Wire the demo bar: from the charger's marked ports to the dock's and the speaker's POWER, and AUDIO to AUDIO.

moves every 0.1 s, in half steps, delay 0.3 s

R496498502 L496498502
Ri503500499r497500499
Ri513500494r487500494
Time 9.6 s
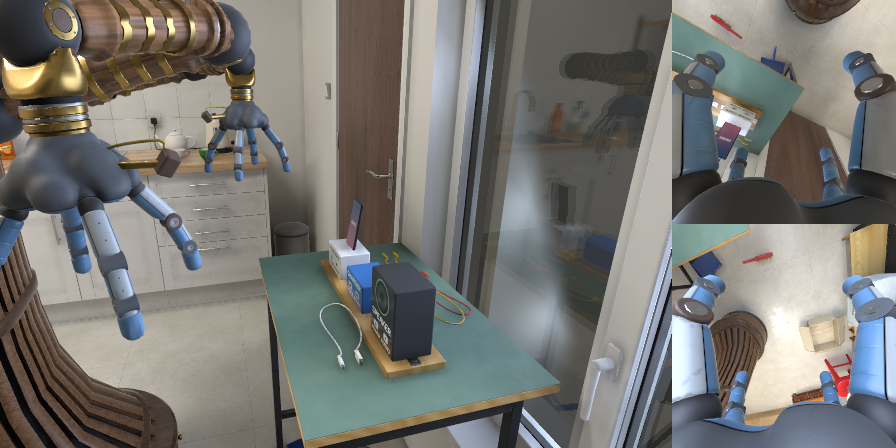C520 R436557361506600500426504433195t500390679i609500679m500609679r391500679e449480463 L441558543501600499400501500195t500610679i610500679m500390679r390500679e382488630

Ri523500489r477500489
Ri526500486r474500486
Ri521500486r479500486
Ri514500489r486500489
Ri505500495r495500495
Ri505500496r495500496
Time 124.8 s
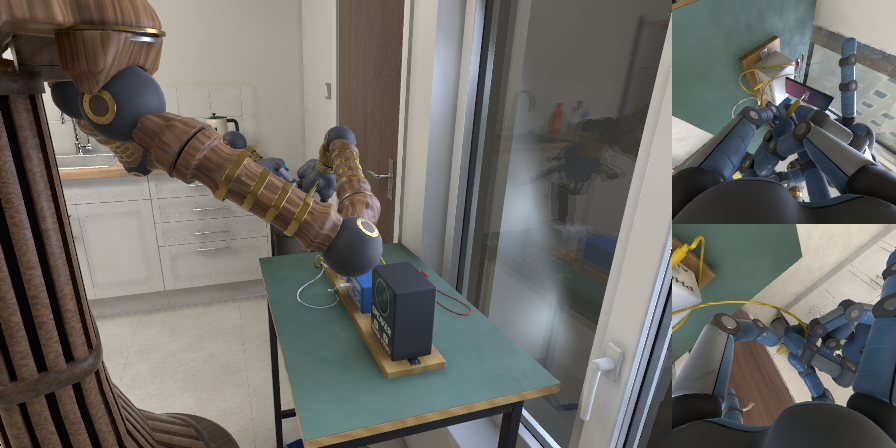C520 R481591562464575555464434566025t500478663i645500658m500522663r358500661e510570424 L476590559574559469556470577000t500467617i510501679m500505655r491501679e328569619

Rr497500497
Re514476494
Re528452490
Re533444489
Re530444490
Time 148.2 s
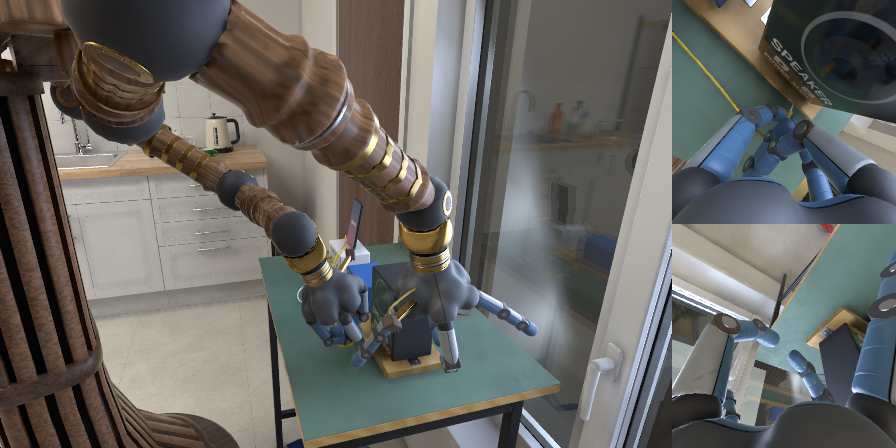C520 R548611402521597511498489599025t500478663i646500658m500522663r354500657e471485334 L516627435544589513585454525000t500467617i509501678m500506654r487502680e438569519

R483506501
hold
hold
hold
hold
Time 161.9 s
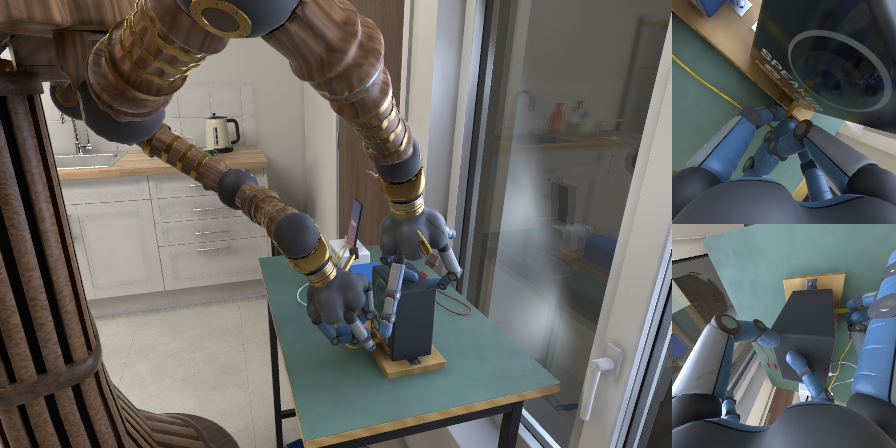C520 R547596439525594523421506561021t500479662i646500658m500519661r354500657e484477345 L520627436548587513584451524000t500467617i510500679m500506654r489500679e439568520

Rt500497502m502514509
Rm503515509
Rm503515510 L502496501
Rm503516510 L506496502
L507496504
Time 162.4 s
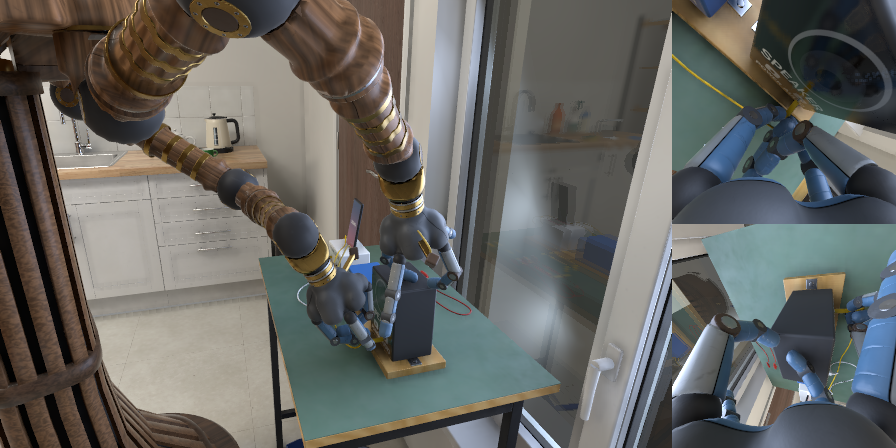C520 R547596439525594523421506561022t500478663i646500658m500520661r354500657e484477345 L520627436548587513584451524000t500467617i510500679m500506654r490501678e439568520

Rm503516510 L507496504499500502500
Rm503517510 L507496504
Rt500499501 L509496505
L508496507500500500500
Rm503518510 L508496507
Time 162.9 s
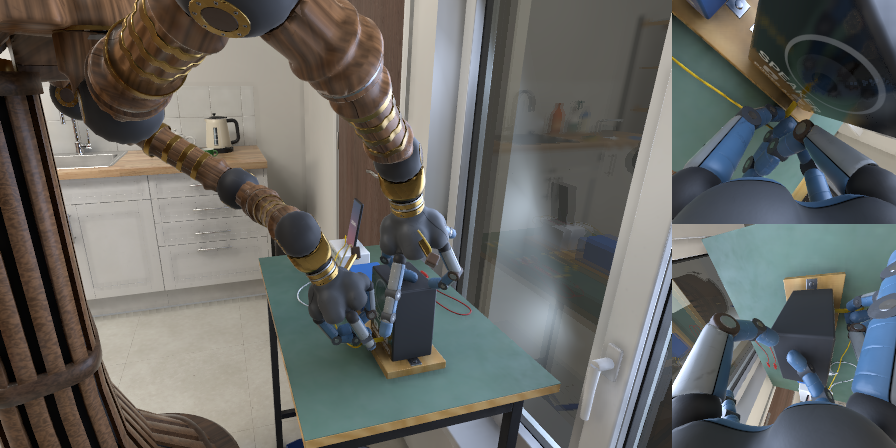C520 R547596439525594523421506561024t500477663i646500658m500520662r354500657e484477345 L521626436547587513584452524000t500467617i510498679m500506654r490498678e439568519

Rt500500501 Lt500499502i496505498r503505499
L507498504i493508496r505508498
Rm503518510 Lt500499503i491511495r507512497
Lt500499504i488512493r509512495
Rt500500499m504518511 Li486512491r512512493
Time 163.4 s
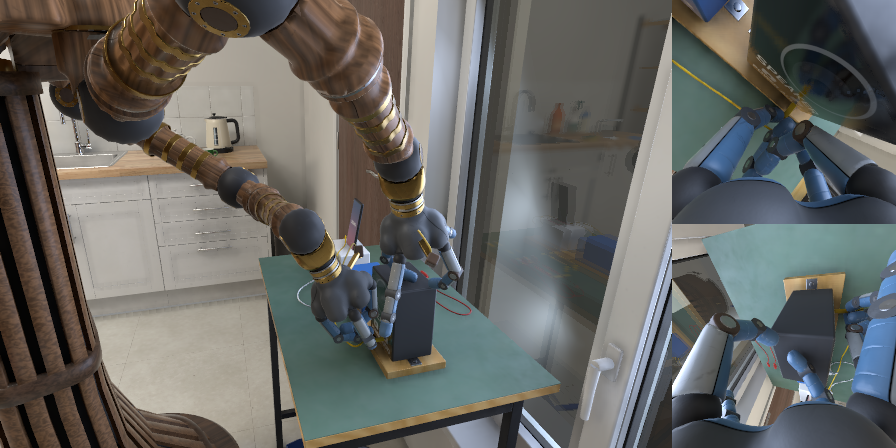C520 R547596439525594523421506561025t500477664i646500658m500521662r354500657e484477345 L521626436546588513585452524000t500467617i510496679m500506654r490496678e439567519

Lt500499505i484511490r513511491
L510498507
L512498508
L514496508
L516494509t500499502i497499499r503498499
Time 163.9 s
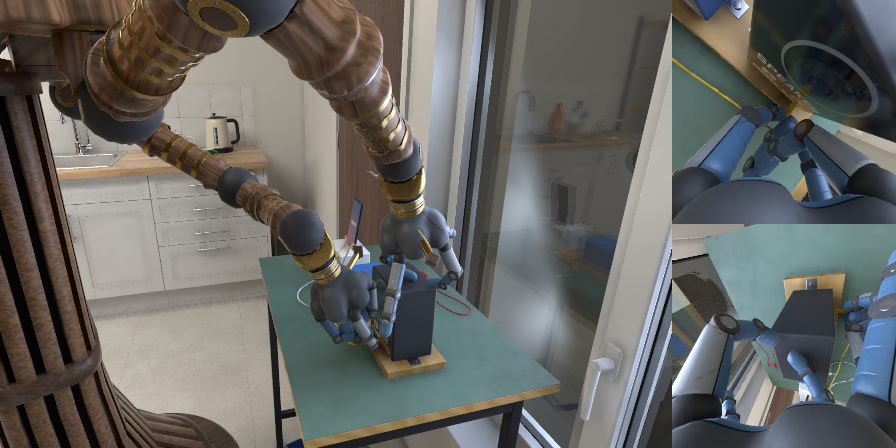C520 R547596439525594524421506561025t500477663i646500658m500522662r354500657e484477345 L521626436546588513585453524000t500467617i510501678m500506654r490501679e439567519

L515494507i495497498r505496498
L513496506t500499503i493497496r508496496
L507498504i490503495r511502495
L505498504t500498505i488509493r513508493
Rm504518511 Li486512491r515512492
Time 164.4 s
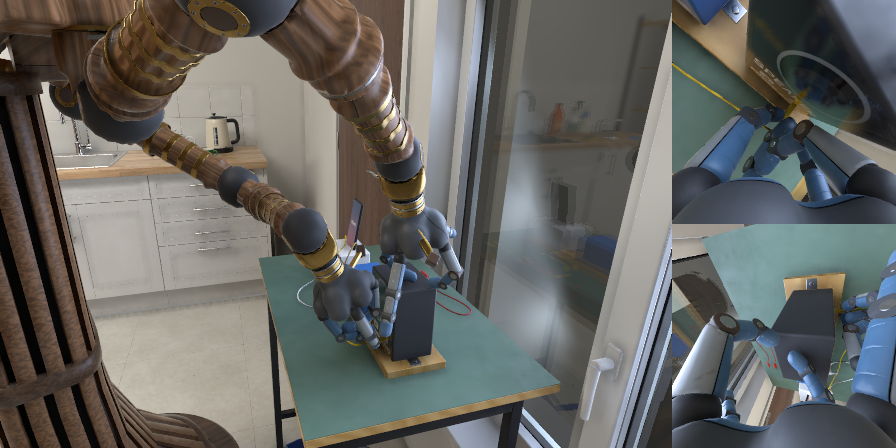C520 R547596439525594524421506561025t500477663i646500658m500522662r354500657e484477345 L523625436546588513585452524000t500467617i510496679m500506654r489496679e440567519

hold
hold
L505498506
L503498505
Rm504518512 L501500502
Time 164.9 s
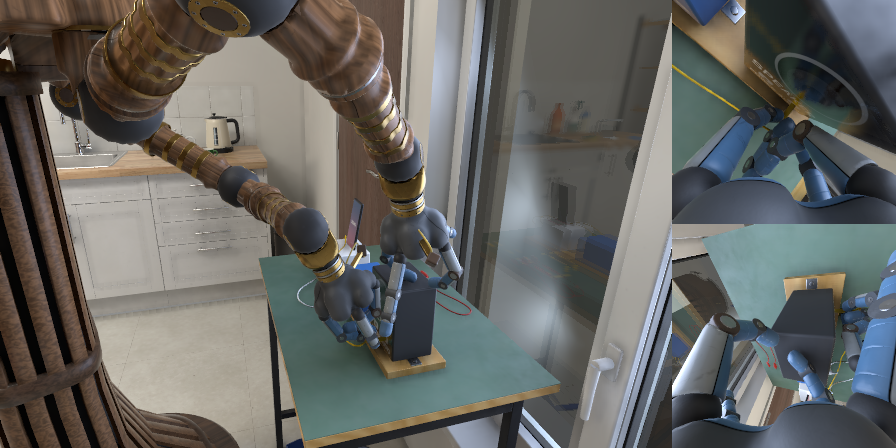C520 R547596439525594524421506561025t500477663i646500658m500522662r354500657e484477345 L523626436546588513585453524000t500467617i510497679m500506654r491497679e440566519

L499500502
L498500501
L496500501
Rm504519511 L496500501
hold
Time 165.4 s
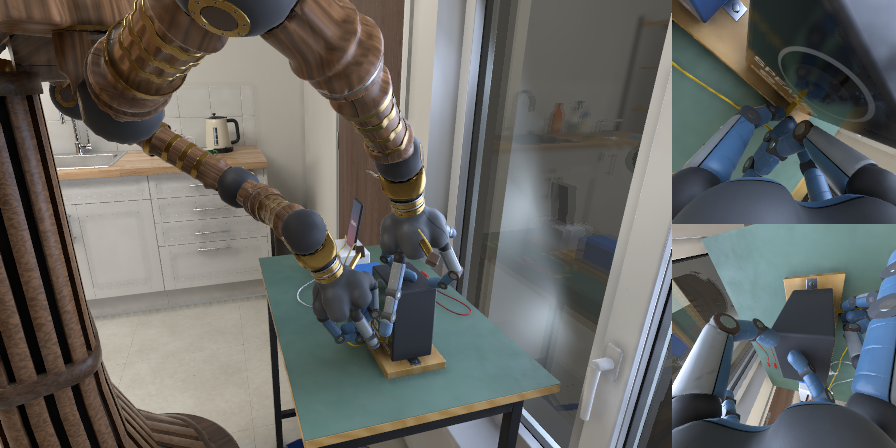C520 R547596439525594524421506561025t500477663i646500658m500522663r354500657e484477345 L522626436546588513585452524000t500467617i511500679m500505654r491501679e439567519

hold
hold
Lt500499502i500498499r498498499
Rm503520511 Li508500501r492500501
Lt500499503
Lt500499504i508502501r492502501
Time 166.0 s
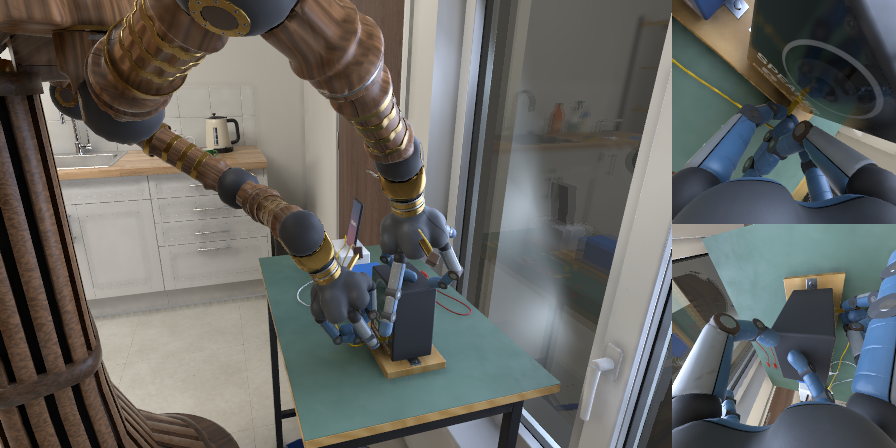C520 R547596439525594524421506561025t500477663i646500658m500522663r354500657e484477345 L521626436546588513584452524000t500467617i511503679m500505654r491504679e439568519

Lt500499505i508499501r492499501
Li505498500r493498500
Li502497500r496497500
Lr499498499
Lt500499503
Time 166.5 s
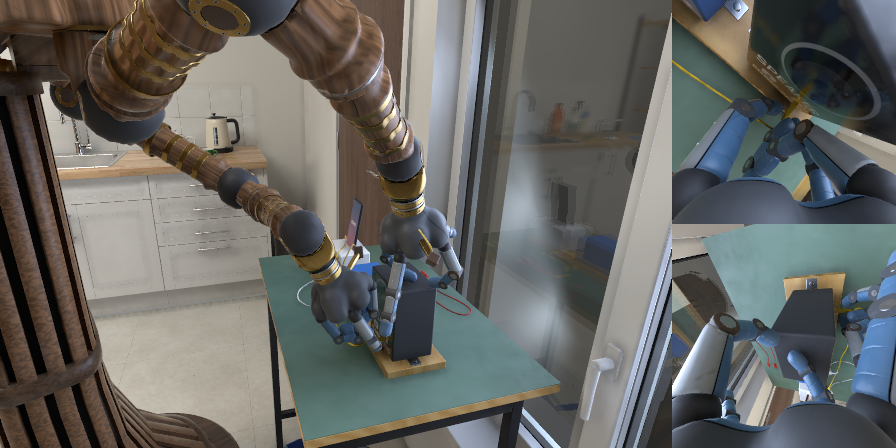C520 R547596439525594524421506561025t500477663i646500658m500522663r354500657e484477345 L522626436546588513584452524000t500467617i521503679m500506654r480503680e439567519

Lt500499502
hold
Rm503520511 Lt500499503
Lt500499504
R495508503t500502500m502509507
R497498503t500503498i499500500m500498499r502500502 L494490500t500499505
R498484506t500507496i496500503m500490494r507500506 L486478498e506488500
R503458518t500510493i492500506m500483488r507500506 L476460497
R508434534498502499500t500499502i502500498m500501501r498500498 L465446500498498499500t500499502
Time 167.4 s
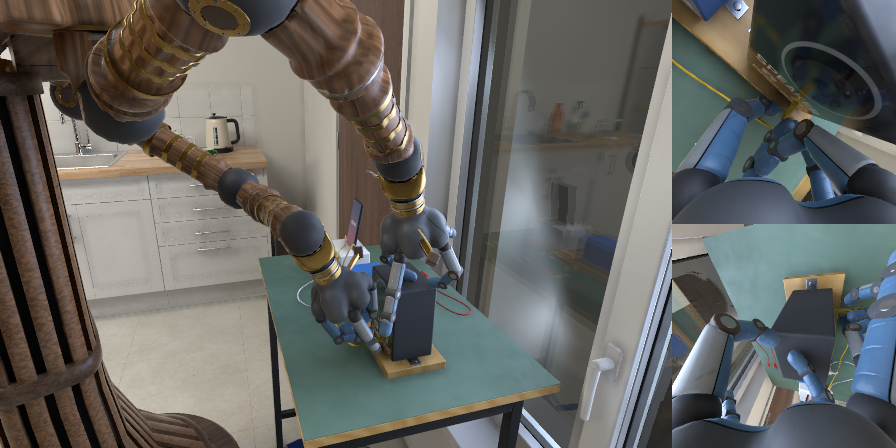C520 R547596439525594524421506561024t500478663i646500658m500522663r354500657e484477345 L521626436546588513584452524000t500467617i522501679m500506654r478501679e439567519

R517426560498512501500t500495504e531490530 L450432508495490496500
R528430580497526503500e553522537 L440424519488482490500
R532444593500542506500e572532553 L436432545481474480500t500499503
R532454600504554507500 L439446571473468471500t500498504
R531464606508560507500 L452464594470466468500
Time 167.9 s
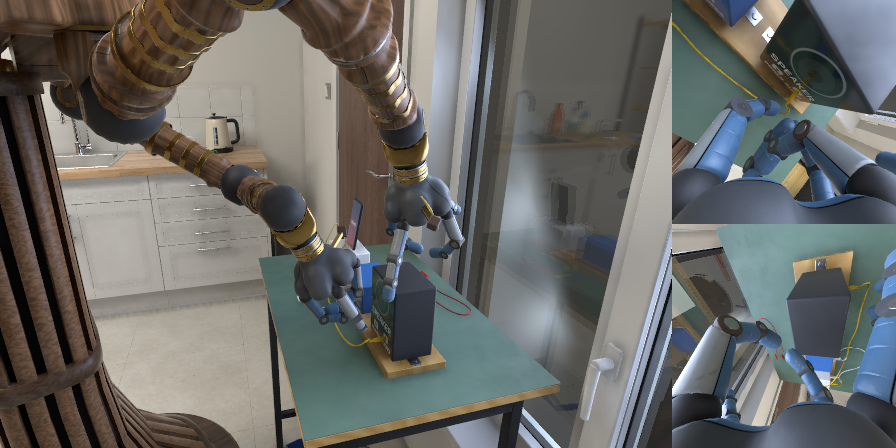C520 R551582449526594521425506566018t500481662i644500659m500518662r355500658e486471350 L512612437548587512582450530000t500467617i522501679m500506654r478501679e440566523

R528468607511560504500i501500500e573536577 L465478607468466467500t500498505
R524480599514556502500e565550568 L478486606468468469500t500499505
R522488592516554501500e555532573 L491490600467472471500
R520492592518550501500e547520573 L497488597468474474500t500499502
R516498591520548504500e542522574 L498484596467476477500
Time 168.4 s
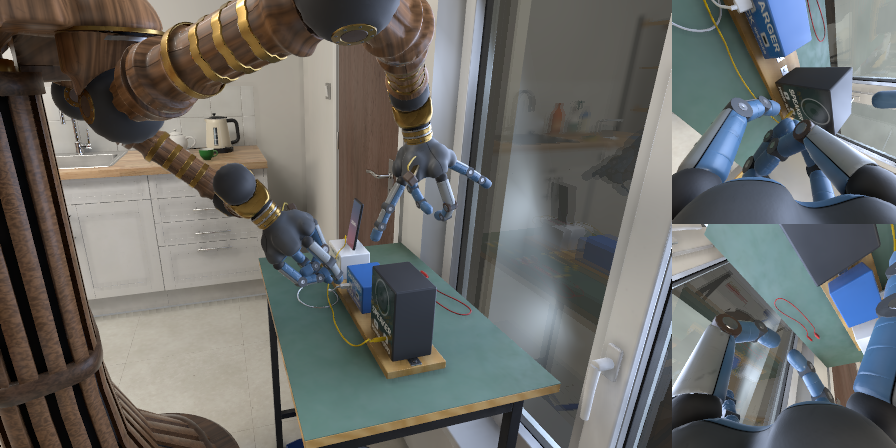C520 R559571476528595513468497595021t500480663i647500657m500520663r354500657e506476369 L500600459568573506554445564000t500467617i522501679m500506654r478501679e427582546

R513504594521548506500 L499480592470480482500
R511514600520552508500 L498476587478484489500t500499503
R508526603519556512500 L496474574487488496500t500499504
R505538602518556518500e536548595 L494480548
R497550593515556519500e530548595 L494488527t500499505
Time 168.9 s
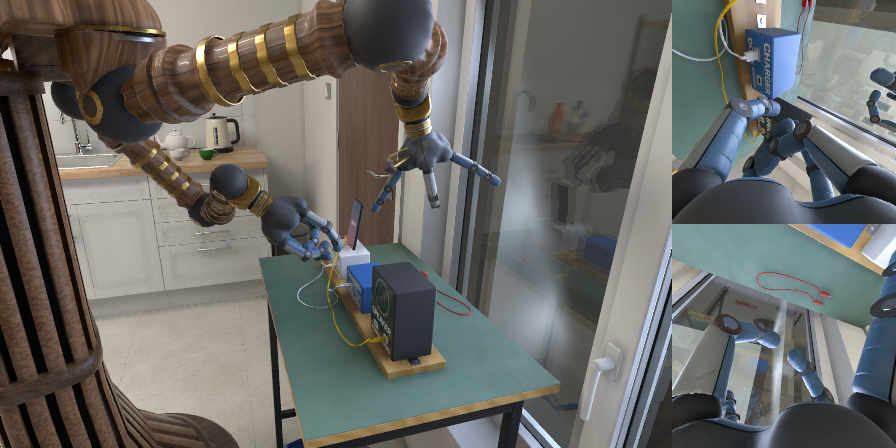C520 R565571502530594515516479597021t500480663i646500657m500520663r354500657e518483389 L500596484581559502527459587000t500467617i522501679m500506654r478501679e401597565

R490562581508556521500e525554597
R484574566504556522500e519558596
R482586553500558521500 Lt500499502
R482594538496556520500 L498498501
R482602526495550517500e502572568
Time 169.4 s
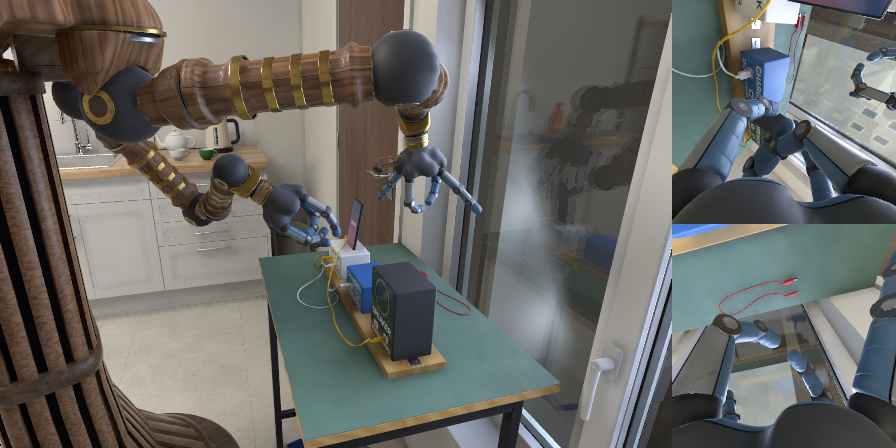C520 R564585527519597512568478570021t500480663i646500657m500520663r354500657e527496416 L500592494581559503524463590000t500467617i522501679m500506654r478501679e394598570

R485602516496542511500e500564556 Lt500499503
R489592509498526508500e497558539 Lt500498504
R494572505499512504500e496548528
R498548501 Lt500498505
R498526501501500498500 Lt500499505
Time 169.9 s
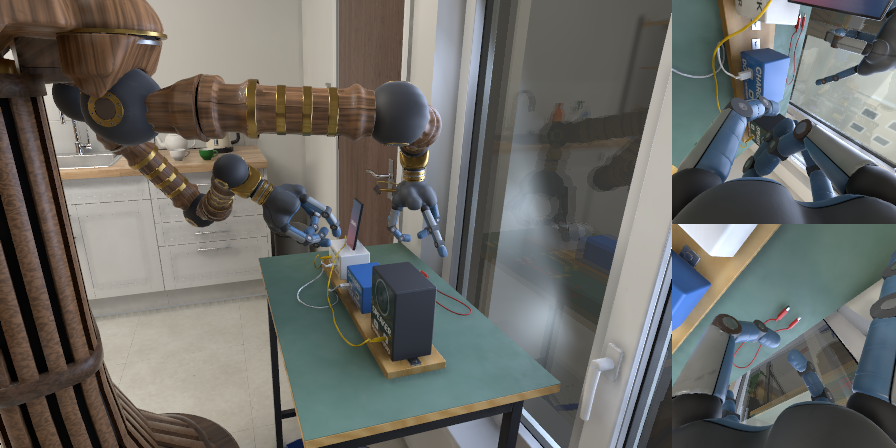C520 R560612535506600502595494532021t500480663i646500657m500520663r354500657e528513435 L500592494581559503524463590000t500467617i522501679m500506654r478501679e395599570

R496510499
Lt500499503
Lt500499502
R498498501
Lt500499503
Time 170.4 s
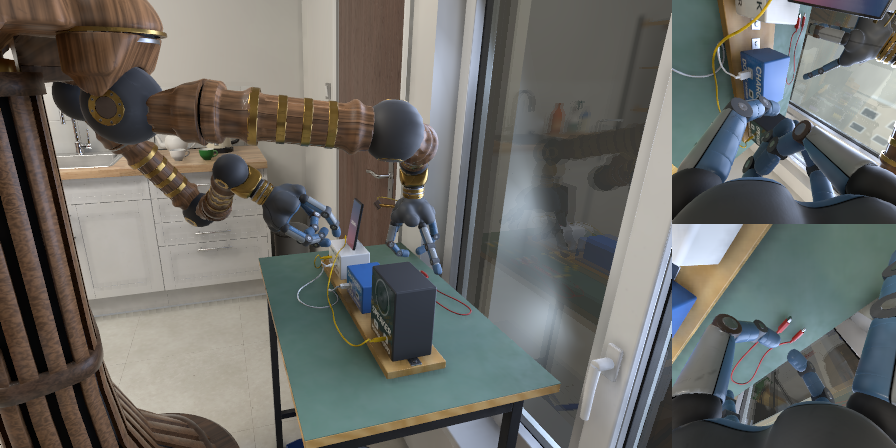C520 R560622535505600502596495529021t500480663i646500657m500520663r354500657e528521438 L500592494581559503524463590000t500467617i522501679m500506654r478501679e394599570

R498502501500498500500 Lt500499504
R498510499500496500500
R499522498500494500500 Lt500499505
R501532498500494500500
R501538498500494500500
R500540500501492498500e496522513 Lt500499502
R500536500501492498500
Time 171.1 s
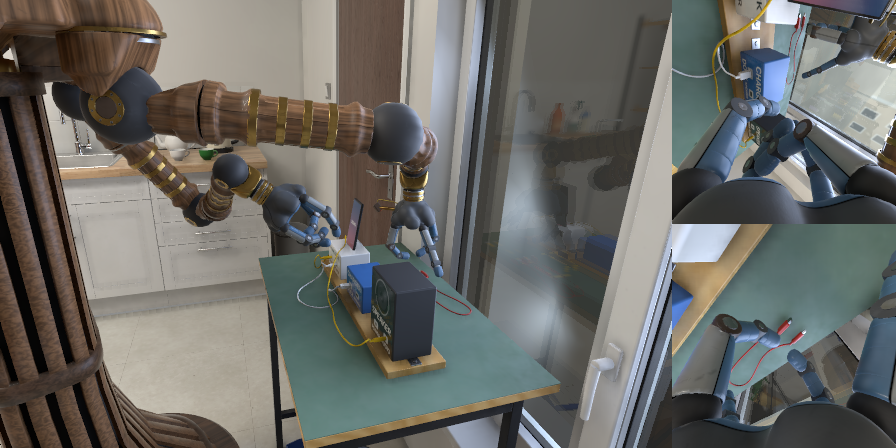C520 R560625535505600502595495532021t500480663i646500657m500520663r354500657e527523438 L500592494581559503524463590000t500467617i522501679m500506654r478501679e394599570

R500532500500494500500
R498530499 Lt500499503
R498524499 Lt500498504
R498518499
R498514501 Lt500498505
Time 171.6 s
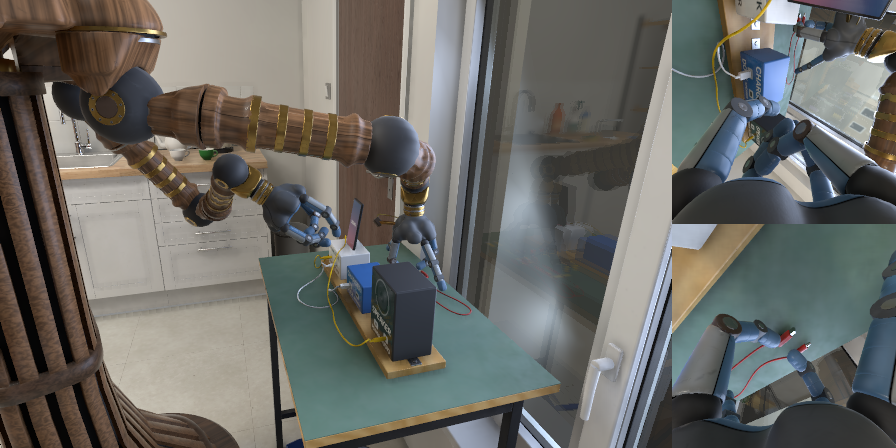C520 R561636535504600502592495538021t500480663i646500657m500520663r354500657e526529440 L500592494581559503524463590000t500467617i522501679m500506654r478501679e394598570

R498508501 Lt500499505
hold
Lt500499503
Rm500503503 Lt500499502
hold
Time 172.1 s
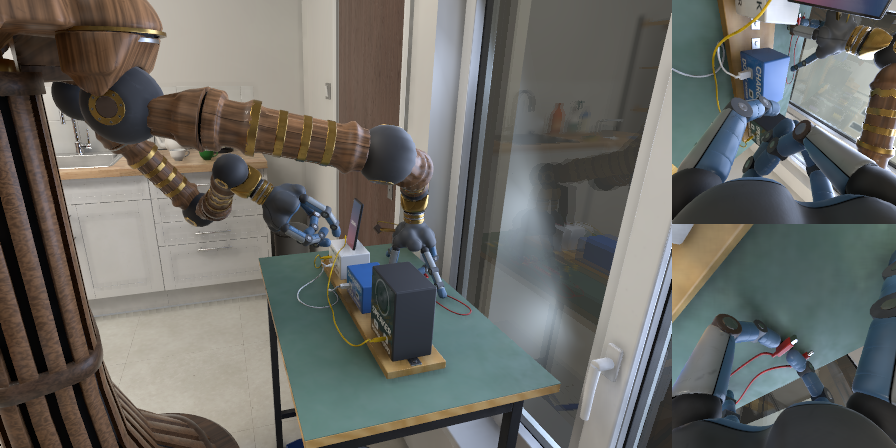C520 R561640535505600502592495538020t500480663i646500657m500519661r354500657e526532441 L499592494581559503524463590000t500467617i522501679m500506654r478501679e394598570

Rm500504503 Lt500499503
Rt500505500m500498502 Lt500499504
hold
Rt500505500m500498502 Lt500499505
Rt500505500m500498502
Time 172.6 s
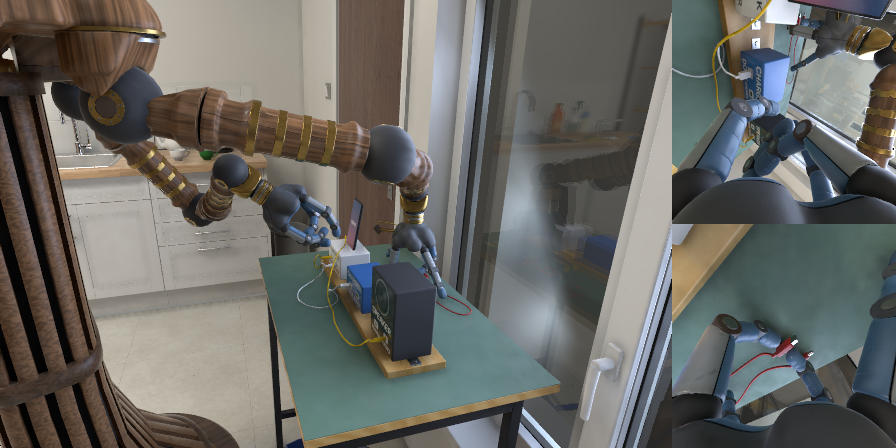C520 R561640535505600502592494538019t500480663i646500657m500518661r354500657e526532441 L500592494581559503524463590000t500467617i522501679m500506654r478501679e394598570

Rt500505500m500498502
Rt500505500m500498502 Lt500499502
Rt500500499m500501500r501500501
Rt500502497i496500503m500498497r506500505
Ri492500507m500497497r508500506 Lt500499503
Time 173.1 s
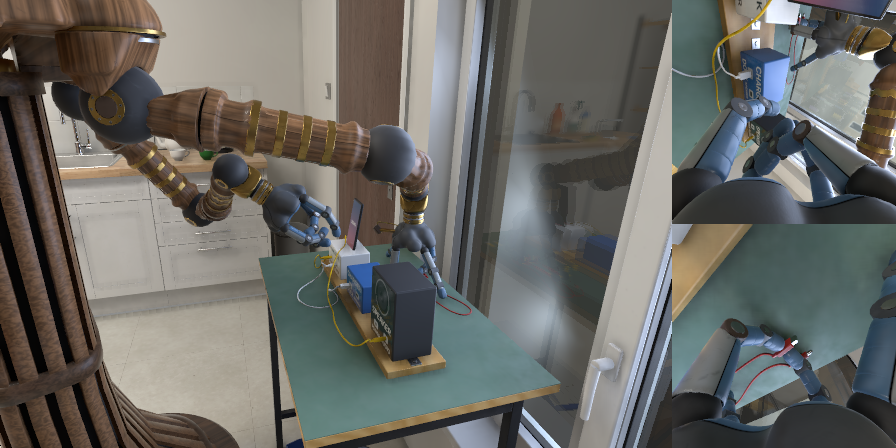C520 R561641535505600502592494538005t500488663i646500657m500512662r354500657e526532441 L500592494581559503524463590000t500467617i522501679m500506654r478501679e394598570

Rt500503498m500497499r508500506 Lt500498504
Ri492500506r508500506
Ri493500505r508500506 Lt500498505
Ri494500504r508500505 Lt500499505
R498500499t500504497i492500506m500495497r508500505 L494498506t500499503
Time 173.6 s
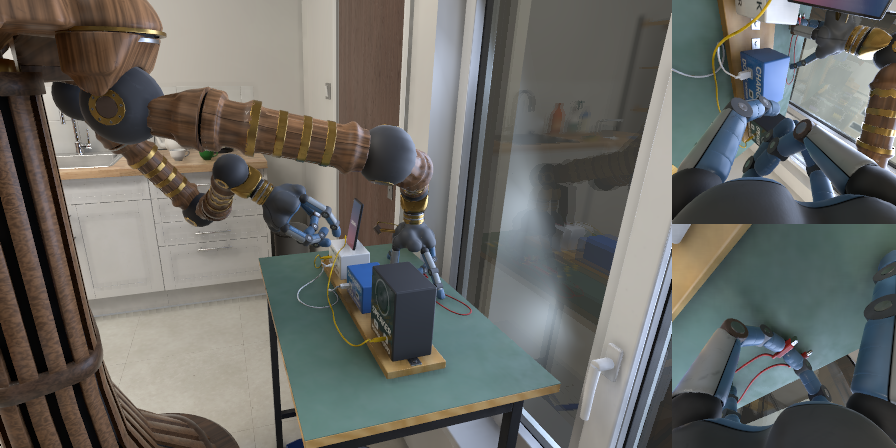C520 R561641535505600502592494538004t500488662i639500663m500512660r362500663e526532441 L500592494581559503524463590000t500467617i522501679m500506654r478501679e394598570

R498496499500500500500t500506496m500493495r508500505 L488496517t500500499
R496494499i492500505r508500505 L474490536498502499500
R496492499m500493495r508500505 L452482554496506501500
R496486501i494500504r508500505 L449482558493514502500t500499500
R496480501i492500505r508500505 L467488546489522503500t500498501
